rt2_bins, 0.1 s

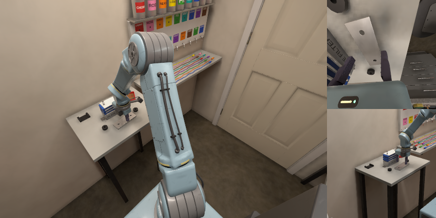R 524 -108 44, 0 0 -100, -100 -9 0, 66. Base. Camera -1 127 635, 52 -50 -69, -70 -72 0

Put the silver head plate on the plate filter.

0 129 128 125 128 128 128 21 128 128 128
